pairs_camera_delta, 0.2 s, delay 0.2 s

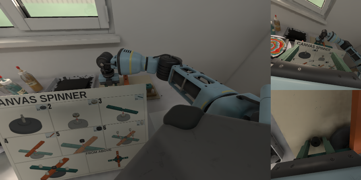R -153 5 598, 0 74 67, 99 -11 13, 44. L -292 31 86, 13 -33 94, 98 -12 -17, 110. Base. Head -43 43. Camera 432, 0 -74 -68

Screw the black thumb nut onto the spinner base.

R: position x=-1 y=-4 z=-2 grip=-21 | L: position x=+0 y=+0 z=+0 | base forward=+0 left=+0 turn_left=+0.0
